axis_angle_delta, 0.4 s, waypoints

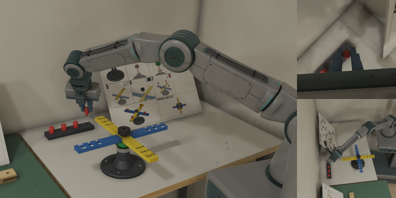R 651 430 87, 43 -24 -87, -48 -88 1, 17. Camera -607 749 641, 85 -38 -37, -39 -92 5

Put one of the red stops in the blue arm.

position: -6.6 1.5 4.8; rotation: 0.04 0.22 0.97 18.8; gripper: 0.0
